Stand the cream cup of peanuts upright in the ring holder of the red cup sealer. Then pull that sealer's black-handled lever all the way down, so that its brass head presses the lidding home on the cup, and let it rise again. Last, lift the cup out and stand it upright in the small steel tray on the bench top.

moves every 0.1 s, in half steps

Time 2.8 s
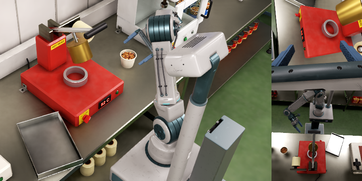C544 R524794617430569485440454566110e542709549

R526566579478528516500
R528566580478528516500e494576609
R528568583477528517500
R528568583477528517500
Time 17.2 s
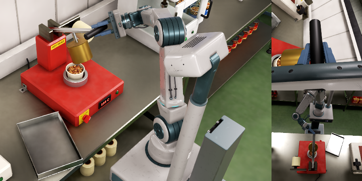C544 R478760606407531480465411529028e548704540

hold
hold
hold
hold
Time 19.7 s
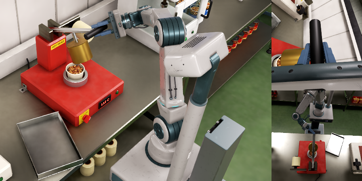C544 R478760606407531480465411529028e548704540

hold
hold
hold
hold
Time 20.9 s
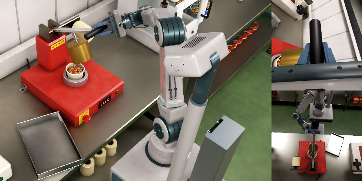C544 R478760606407531480465411529028e548704540

hold
hold
hold
hold
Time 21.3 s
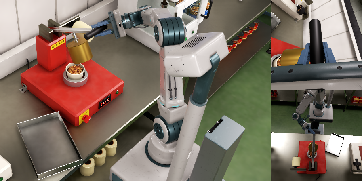C544 R478760606407531480465411529028e548704540

hold
hold
hold
hold
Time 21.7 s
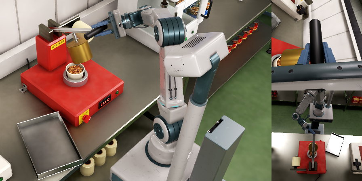C544 R478760606407531480465411529028e548704540

hold
hold
hold
hold
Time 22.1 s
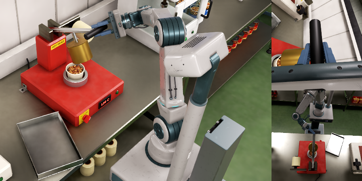C544 R478760606407531480465411529028e548704540

hold
hold
hold
hold
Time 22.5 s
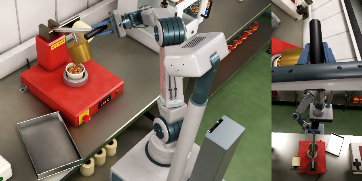C544 R478760606407531480465411529028e548704540

hold
hold
hold
hold
hold
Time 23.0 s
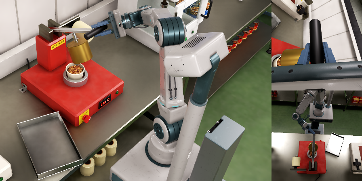C544 R478760606407531480465411529028e548704540

hold
hold
hold
hold
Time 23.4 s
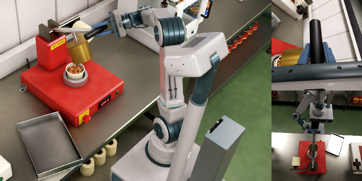C544 R478760606407531480465411529028e548704540

hold
hold
hold
hold
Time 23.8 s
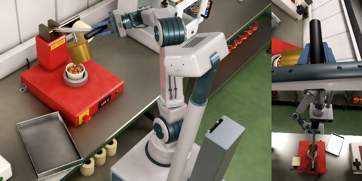C544 R478760606407531480465411529028e548704540

hold
hold
hold
hold
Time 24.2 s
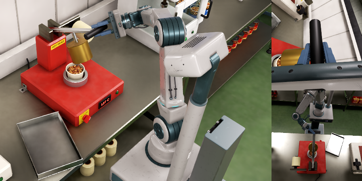C544 R478760606407531480465411529028e548704540

hold
hold
hold
hold
hold
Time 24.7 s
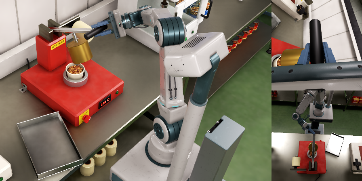C544 R478760606407531480465411529028e548704540

hold
hold
hold
hold
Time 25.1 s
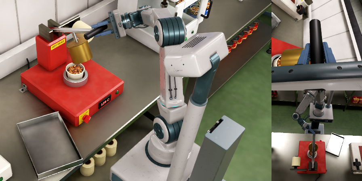C544 R478760606407531480465411529028e548704540

hold
hold
hold
hold
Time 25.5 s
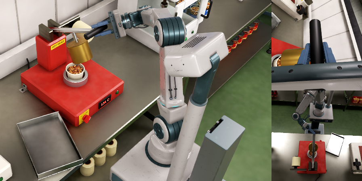C544 R478760606407531480465411529028e548704540

hold
hold
hold
hold
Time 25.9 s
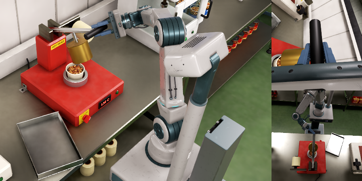C544 R478760606407531480465411529028e548704540

hold
hold
hold
hold
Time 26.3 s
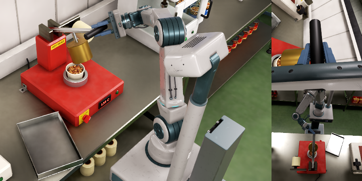C544 R478760606407531480465411529028e548704540

hold
hold
hold
hold
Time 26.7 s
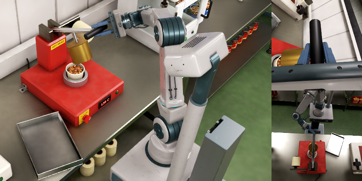C544 R478760606407531480465411529028e548704540

hold
hold
hold
hold
hold
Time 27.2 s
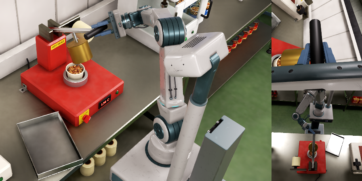C544 R478760606407531480465411529028e548704540

hold
hold
hold
hold
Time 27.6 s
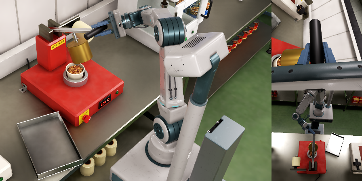C544 R478760606407531480465411529028e548704540

hold
hold
hold
hold
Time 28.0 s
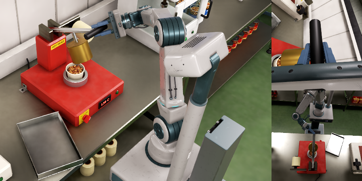C544 R478760606407531480465411529028e548704540

hold
hold
hold
hold
hold
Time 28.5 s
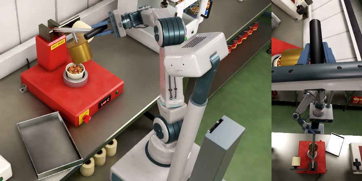C544 R478760606407531480465411529028e548704540

hold
hold
hold
hold
